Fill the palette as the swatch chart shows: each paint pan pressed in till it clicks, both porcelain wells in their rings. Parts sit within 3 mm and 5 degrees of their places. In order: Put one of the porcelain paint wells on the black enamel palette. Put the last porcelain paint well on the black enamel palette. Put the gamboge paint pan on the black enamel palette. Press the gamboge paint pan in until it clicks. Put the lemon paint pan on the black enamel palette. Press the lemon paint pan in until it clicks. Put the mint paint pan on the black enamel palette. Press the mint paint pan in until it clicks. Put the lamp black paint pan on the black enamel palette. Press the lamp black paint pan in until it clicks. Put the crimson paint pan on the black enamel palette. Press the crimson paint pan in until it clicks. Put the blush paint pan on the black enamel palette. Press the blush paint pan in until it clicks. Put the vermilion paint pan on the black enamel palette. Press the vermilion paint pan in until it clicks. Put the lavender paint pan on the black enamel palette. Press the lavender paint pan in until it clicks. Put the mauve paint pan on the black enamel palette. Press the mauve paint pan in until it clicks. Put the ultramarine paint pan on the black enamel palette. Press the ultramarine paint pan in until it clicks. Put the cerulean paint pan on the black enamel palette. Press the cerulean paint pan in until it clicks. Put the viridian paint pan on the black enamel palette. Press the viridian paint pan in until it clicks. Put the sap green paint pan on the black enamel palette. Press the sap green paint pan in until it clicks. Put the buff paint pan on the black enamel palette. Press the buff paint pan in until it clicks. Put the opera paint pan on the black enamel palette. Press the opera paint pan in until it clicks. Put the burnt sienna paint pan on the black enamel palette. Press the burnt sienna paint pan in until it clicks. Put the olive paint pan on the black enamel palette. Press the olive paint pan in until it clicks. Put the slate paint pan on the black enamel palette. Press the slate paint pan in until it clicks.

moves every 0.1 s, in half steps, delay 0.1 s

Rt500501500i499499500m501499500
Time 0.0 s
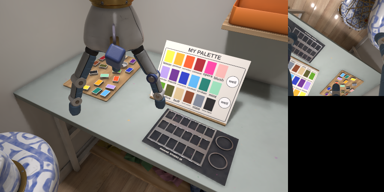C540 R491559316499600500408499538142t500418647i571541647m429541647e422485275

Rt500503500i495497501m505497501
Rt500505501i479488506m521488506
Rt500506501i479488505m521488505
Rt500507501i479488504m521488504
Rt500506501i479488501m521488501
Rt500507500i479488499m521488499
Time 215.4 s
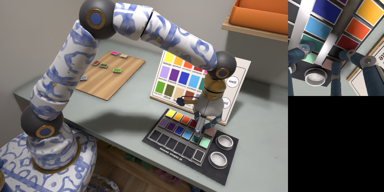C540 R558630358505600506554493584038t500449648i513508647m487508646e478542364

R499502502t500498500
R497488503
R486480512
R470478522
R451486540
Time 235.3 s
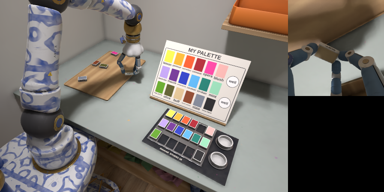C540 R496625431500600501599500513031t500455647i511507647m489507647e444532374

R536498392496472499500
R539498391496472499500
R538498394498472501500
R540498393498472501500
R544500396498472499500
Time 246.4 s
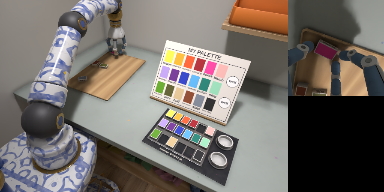C540 R471632493500600500581500441039t500447647i513508646m487507647e443567417

hold
hold
Rt500504501i498499500m502499500
Rt500506500
Rt500507500m502499500
Rt500506499i498499500
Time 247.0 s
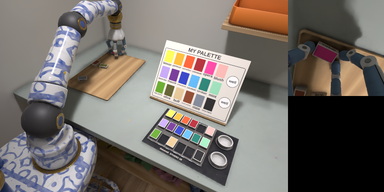C540 R471634493500600500581500441036t500450647i512507646m488507647e442567417

Rt500507499m502499499
Rt500507499i499498500m503498499
Rt500507499i499497500m503497498
Ri500496500m503496498
Rm502495498
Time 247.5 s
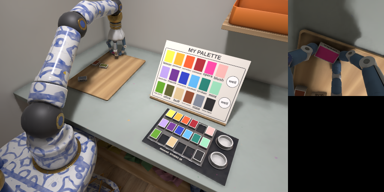C540 R471634493500600500581500441032t500455647i511507647m489508647e442567417

Ri498495499
hold
hold
R500484500
R501470498
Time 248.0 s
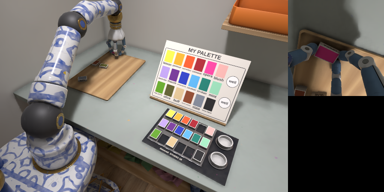C540 R471633493500600500581500441031t500455647i511507648m489507647e443567417

R501466484500508500500
R500472466500514500500
R499478448501520498500
R498484429501522498500
R500490415500524500500
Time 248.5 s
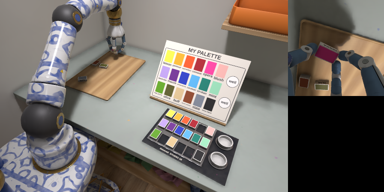C540 R471627487500600500575500434031t500455647i511507648m489507647e440559412

R505494407498524499500
R508498409498524499500
R513498408498524499500
R516498411498524499500
R518500411498524499500
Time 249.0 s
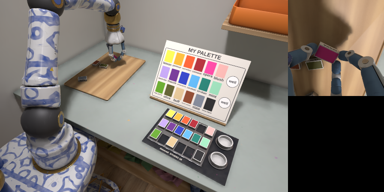C540 R472626464501600501559500419031t500455647i511507648m489507647e434541394

R522500413498524499500
R526498412498524499500
R530498415498524499500
R533498418499524498500
R535498419499524498500
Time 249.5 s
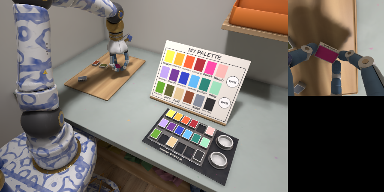C540 R478626441502600501540500408031t500455647i511507648m489507647e434532378

R539498418498524499500
R543500419498526499500
R546500422498524499500
R549498421498524499500
R553498420498524499500
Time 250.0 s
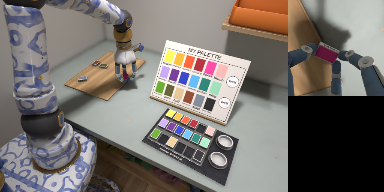C540 R490626417503600500516499401031t500455647i511507648m489507647e438528363

R556500423499524498500
R560500424499524498500
R562500425498524499500
R566498426498524499500
R570498427499524498500
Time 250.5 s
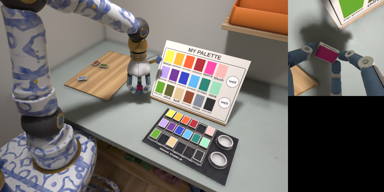C540 R504625399503600499497499400031t500455647i511507648m489507647e440527360

R572500427499524498500
R577500429497524497500
R579500430496524499500
R581498430499524498500
R585498431499524498500
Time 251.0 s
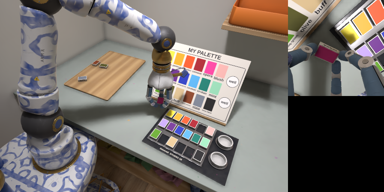C540 R523625380503600497474498403031t500455647i511507648m489507647e448530367

R589500433499524498500
R590504435499524498500
R587506440499524498500
R578508450499522498500
R561512464499520498500
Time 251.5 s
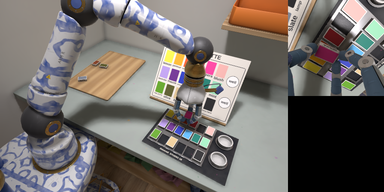C540 R546626362503600496453497412031t500455647i511507648m489507647e467540375

R541514475499516498500
R520510489
R505504497501502498500
hold
R500498500
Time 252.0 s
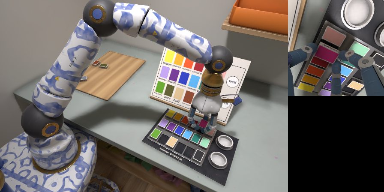C540 R556629356503600495444497417031t500455647i511507648m489507647e477546376

hold
R499506502499500498500
R499514504497500497500
R499516504497500497500
R499514502
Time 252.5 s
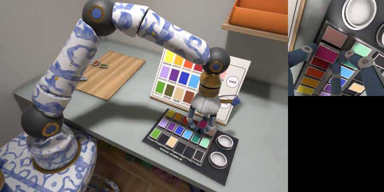C540 R556631357505600493444497417031t500455647i511507648m489507647e476546377

R500512500
R500508500
R500504500
hold
hold
Rt500493500i499500500m498501500
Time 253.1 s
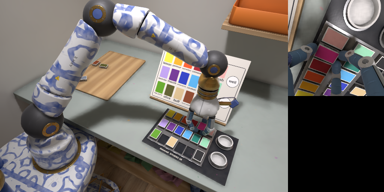C540 R556633357505600493444497417031t500455647i511507648m489507647e476546377

Ri499500500
Rt500493500i500499500
Rt500495500i500499500m498501500
Rt500498500m499500500
Rt500501500i501499499
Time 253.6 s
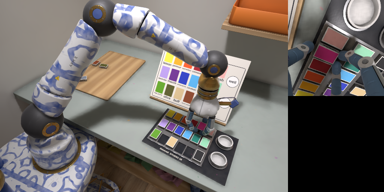C540 R556633357505600493444497417038t500447647i511507648m488508647e476546377

Rt500501500
Ri502499500
hold
Ri500499500m501500500
Ri498499500m501499500
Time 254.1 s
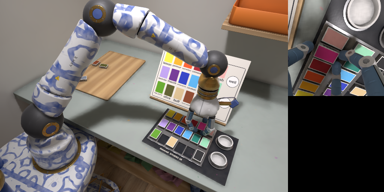C540 R556633357505600493444497417039t500447647i512507648m487508647e476546377

hold
hold
R499498496507494506500i498499500
R500496494514490510500m500499500
hold
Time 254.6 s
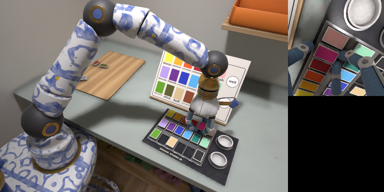C540 R555632356503600496446498416037t500447647i510506648m488507647e478546375

R501498498505498504500i501500500
Ri502501500m499501500
R500500500
Ri502501500
R500498500i501501499
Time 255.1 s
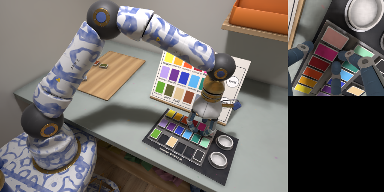C540 R555632356500600500448500415038t500447647i511507648m487508647e479547374

R499498498i501501499
R499494496i501500499
R499484498
R495478494498500501500i501500500
R488480484494504505500
